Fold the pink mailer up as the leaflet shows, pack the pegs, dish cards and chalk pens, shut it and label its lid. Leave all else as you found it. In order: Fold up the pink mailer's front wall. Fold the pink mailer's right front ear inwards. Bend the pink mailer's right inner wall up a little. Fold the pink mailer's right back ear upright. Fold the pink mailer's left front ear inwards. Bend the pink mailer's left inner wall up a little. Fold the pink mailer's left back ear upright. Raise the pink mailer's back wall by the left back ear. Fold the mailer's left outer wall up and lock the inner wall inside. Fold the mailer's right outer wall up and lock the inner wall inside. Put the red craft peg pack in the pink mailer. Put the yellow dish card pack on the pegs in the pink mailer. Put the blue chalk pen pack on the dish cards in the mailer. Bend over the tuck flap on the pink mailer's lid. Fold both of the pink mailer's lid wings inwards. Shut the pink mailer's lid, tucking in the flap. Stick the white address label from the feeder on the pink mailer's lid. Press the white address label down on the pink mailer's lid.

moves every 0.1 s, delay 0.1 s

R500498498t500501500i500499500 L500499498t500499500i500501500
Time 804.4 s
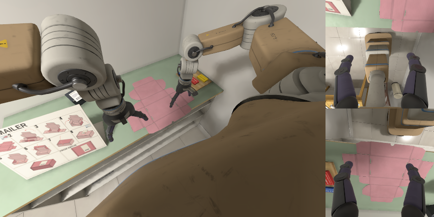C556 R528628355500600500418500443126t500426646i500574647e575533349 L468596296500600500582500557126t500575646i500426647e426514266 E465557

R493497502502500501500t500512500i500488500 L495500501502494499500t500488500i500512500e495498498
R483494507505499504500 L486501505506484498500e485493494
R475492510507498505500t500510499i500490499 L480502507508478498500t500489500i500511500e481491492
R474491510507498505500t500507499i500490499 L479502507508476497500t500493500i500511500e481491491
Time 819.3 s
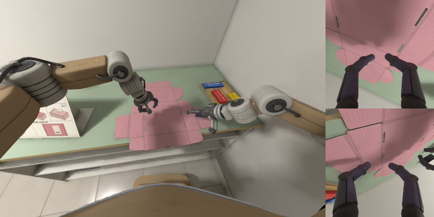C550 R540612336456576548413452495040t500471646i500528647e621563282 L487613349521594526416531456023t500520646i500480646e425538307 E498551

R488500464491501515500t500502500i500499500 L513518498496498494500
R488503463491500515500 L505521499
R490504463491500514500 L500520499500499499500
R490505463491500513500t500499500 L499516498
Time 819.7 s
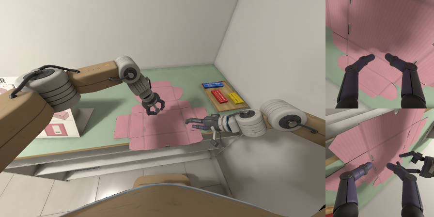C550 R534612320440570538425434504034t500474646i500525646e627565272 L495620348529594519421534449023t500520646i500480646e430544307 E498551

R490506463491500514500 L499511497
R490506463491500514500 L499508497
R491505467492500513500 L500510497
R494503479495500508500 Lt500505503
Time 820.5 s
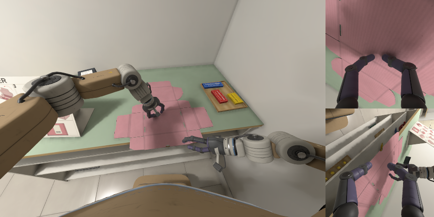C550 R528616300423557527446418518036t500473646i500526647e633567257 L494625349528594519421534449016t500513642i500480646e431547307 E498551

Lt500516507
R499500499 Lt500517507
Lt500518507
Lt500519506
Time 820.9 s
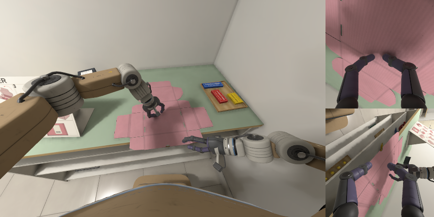C550 R528616300423557527446418518036t500473646i500526647e633568257 L494625349529594519421534449018t500515644i500480646e431547307 E498551

R499499500 L500509498t500520506
Lt500521506
Lt500522506
R499506500500500501500 L500510498t500523506
R498518501500501503500e497509496 L500511498t500524505
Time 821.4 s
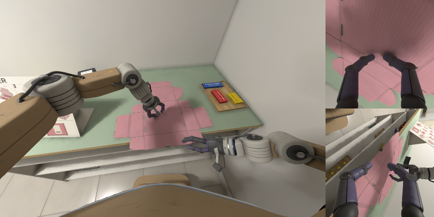C550 R528616300423557527446418518036t500473646i500526647e632568257 L495624349529594519421534449019t500516645i500480646e431547307 E498551

R496524503501502504500e495513496 L499512498
R495521507501502503500e492514498 Lt500524505
R493513511 L499512497t500525506
R491504515
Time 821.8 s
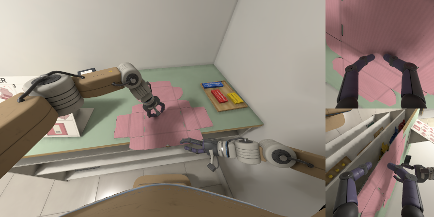C550 R526626303420553529451415519036t500473646i500526647e629574257 L495624349529594519421534449020t500517644i500480646e431547307 E498551

R491497515500501500500
R494491510
R497486505500501500500
R499481503500502500500 Lt500526506
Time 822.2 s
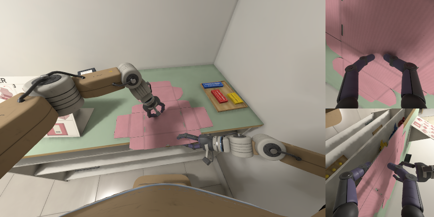C550 R524623308420553530451415520037t500472646i500526647e627575260 L495624349529594519421534449020t500517644i500480646e431547307 E498551

R499479504500503499500
R498477507500503498500t500503500
R497476511500504498500
R496478516499505497500t500506499
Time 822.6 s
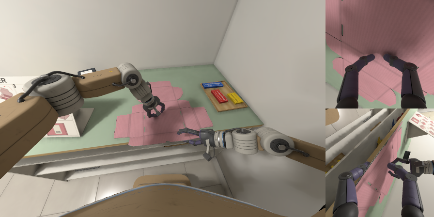C550 R523615311423554534450416522041t500469647i500526647e627573263 L495624349529594519421534449020t500517644i500480646e431547307 E498551

R495481520498505496500 Lt500527506
R494485524498505495500t500508498 Lt500527507
R494490526498506495500t500509498
R494495527498506495500
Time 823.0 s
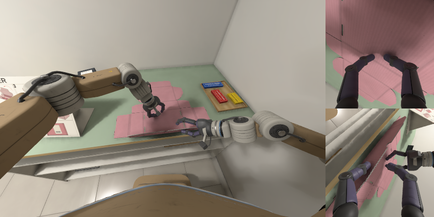C550 R522609320430560538447420530039t500470647i500526647e622571274 L495624349529594519421534449020t500517644i500480646e431547307 E498551

R494500527498505495500t500509498 Lt500527506
R494506527498504495500
R495511524498503495500
R496514520498502495500
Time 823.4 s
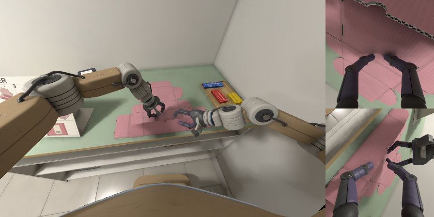C550 R520611330436566539445425535032t500478645i500526647e617571282 L495624349529594519421535449020t500517645i500480646e431547307 E498551

R497513515498501496500t500500501
R498509510t500497502
Rt500493503
Rt500490504 Lt500528506
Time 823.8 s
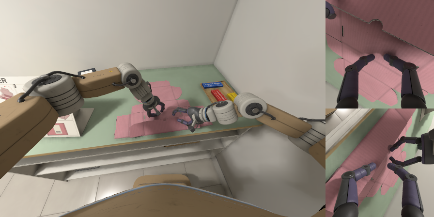C550 R520615334439569538442428538026t500484642i500526647e612571286 L495624350529594520422535449020t500517644i500480646e431547308 E498551

R499499500502499501500t500483504i500504500
R502491488503496503500t500481505
R506487477503493504500t500474504i500509500 L499512496499501500500
R509487471503490505500t500478502
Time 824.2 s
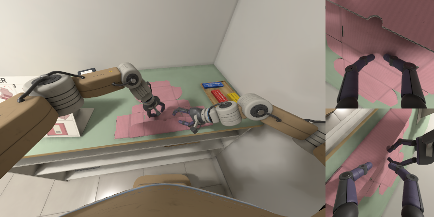C550 R521611329435566537443425533048t500466647i500530647e617570282 L495624349529594519421535449020t500517644i500480646e432547307 E498551

R511491470503488505500t500485500 Lt500528505
R514496469502486505500t500493499
R511498477501488504500t500506499
R505499488t500511499
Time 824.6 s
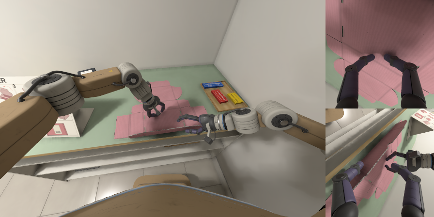C550 R526608317425561526443420520066t500453647i500535647e626567272 L495624349529594519421534449021t500518644i500480646e431547307 E498551

R500500496500498501500 L498512495t500528506
R499500499t500505500
Rt500502500
R507503501500497500500t500496500i500506500
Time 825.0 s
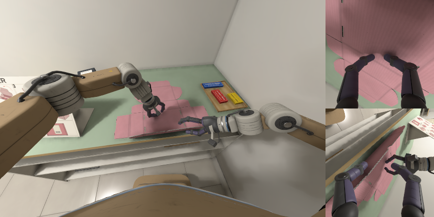C550 R526608316424560525443420519056t500463646i500535647e627567271 L495624349529594519421535449021t500518644i500480646e431547307 E498551

R521511504500491501500
R531515506501488501500
R534516507501487501500i500502500
R527513511501488501500
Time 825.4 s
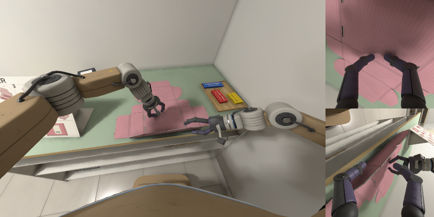C550 R536613318421559515442419511065t500459646i500541647e629565269 L495624349529594519421535449021t500518644i500480646e431547307 E498551

R516505517500491501500
R505499522500493500500
R496495525500494500500
R488492524500493500500
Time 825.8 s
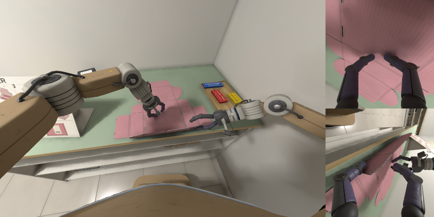C550 R542615328418557504443418503066t500459646i500541647e625564277 L495624349529594519421535449021t500518644i500480646e431547307 E498551

R482491521500491499500
R477492517500489499500
R473493512501489499500
R471495505501490499500
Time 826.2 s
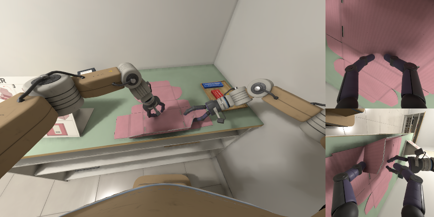C550 R534613334418557492443418495066t500458646i500541647e615562289 L495624349529594519421535449021t500518644i500480646e431547307 E498551

R470497498500491499500
R471498492500491499500t500501500
R473500486500493500500 Lt500527506
R476503482500495500500e492503503
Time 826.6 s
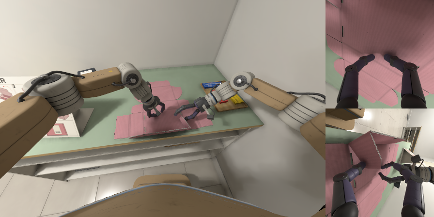C550 R522612333420557481444418487067t500458646i500541647e603560298 L495624349529594519421535449021t500518644i500480646e431547307 E498551

R481505479500495500500e496505500
R487504482
R493502489500499500500t500502500
R503497502500502500500t500503500i500496500
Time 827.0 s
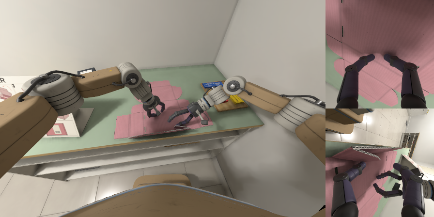C550 R515614325422558476445418484066t500458646i500541647e602562298 L495624349529594519421535449020t500517644i500480646e431547307 E498551

R514493516500507499500t500508499i500488498
R522491521501511497500t500514498i500479496
R527492518501512496500t500522495i500468491
R529494511501513494500t500516497i500480495 Lt500528507
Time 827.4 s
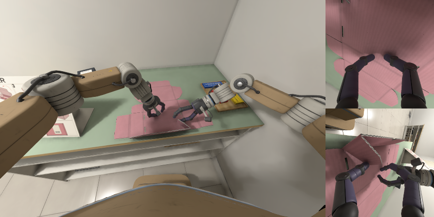C550 R522611332421560486441420490040t500470645i500526644e605561297 L495624349529594519421535449020t500517644i500480646e431547307 E498551

R528496504501514493500t500493502i500512504
R526497498500514493500t500486504i500522507
R525498496500514493500t500487503i500520505 Lt500528506
R525500501500513493500t500498501i500506501
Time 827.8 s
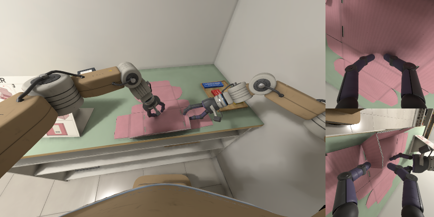C550 R536610334428569505431427504048t500467646i500531647e618559287 L495623349529594519421535449020t500517645i500480646e431547307 E498551

R527501511499513495500
R529502520499512497500t500502500i500498500
R531503527500511498500 Lt500528505
R531503531500511498500
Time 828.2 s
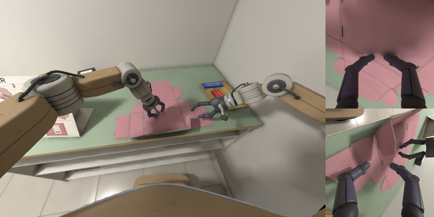C550 R549612343433573517430431518047t500468646i500532647e622557284 L495623349529594519421535449020t500517645i500480646e431547307 E498551

R532503531500511498500
R531502530500511499500
R532502531500512499500
R524502524500509498500
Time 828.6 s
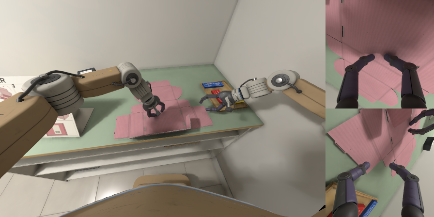C550 R562613355437573526432432529046t500468646i500531647e622556285 L495624349529594519421535449020t500517644i500480646e431547307 E498551

R512500511
hold
hold
R498499499500501500500 Lt500528505
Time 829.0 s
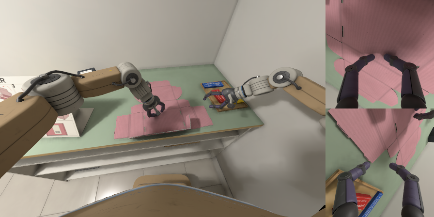C550 R567614360440574529433433532046t500468646i500531647e621555287 L495624349529594519421535449020t500517644i500480646e431547307 E498551

hold
hold
R498506499 L498513495
R496513498
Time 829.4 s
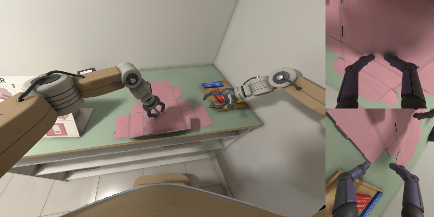C550 R567614360440574529433433533046t500468646i500531647e621555287 L495624349529594519421535449020t500518644i500480646e431547307 E498551

R495515498501500500500
R496514498 L499513495t500529506
R496509499
R496502499
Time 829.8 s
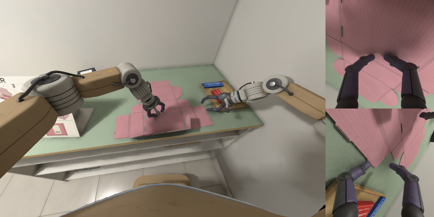C550 R565621360440574530433433533044t500471646i500531647e619558286 L495624349529594519421535449020t500517644i500480646e431547307 E498551

R494500498
R492500498t500497501
R489500497t500497501 Lt500530506
R487500496t500497501
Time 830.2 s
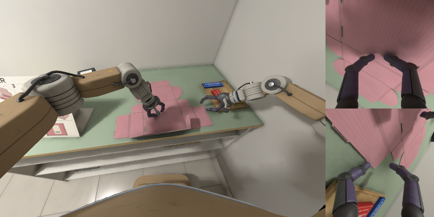C550 R564621360441574531433433533045t500469646i500531647e619559286 L495624349528594519421534449020t500517644i500480646e431547307 E498551

R488499496
R489497496
R490493495t500502501
R490489495499500502500t500505500
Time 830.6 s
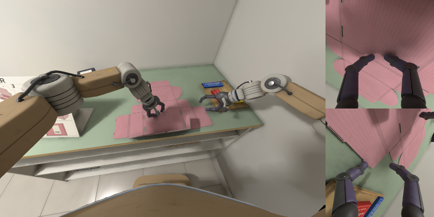C550 R562619359441575531432434532054t500461647i500531647e619558286 L494624349528594519421534449021t500518644i500480646e430547307 E498551

R490485497t500509499 Lt500528506
R488483497t500511499
R486483497t500514499
R484484496t500515498
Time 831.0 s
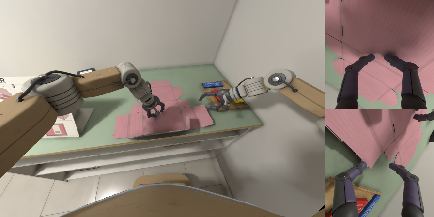C550 R561612359442576531432434533054t500460647i500531647e619556287 L494624349528594519421534449021t500518644i500480646e430547307 E498551

R482486496t500516498
R481488497t500516498e498497502 Lt500528507
R481491497t500513498 Lt500527507
R484494499t500508499 L499514496
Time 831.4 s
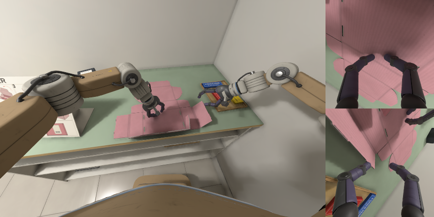C550 R556607358442576530432434533040t500475644i500531647e619554289 L494624349528594519421534449020t500517644i500480646e430547307 E498551

R489497500t500503501
R496498500t500498502
R507495502t500495502 Lt500529506
R515492505t500493502
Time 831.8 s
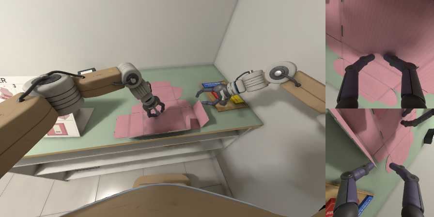C550 R555606358441575530433434533037t500478645i500531647e619554289 L495624349528594519421534449020t500517644i500480646e431547307 E498551

R508496513t500494501
R496502523t500495501
R483508529t500497500
R475513532t500498500
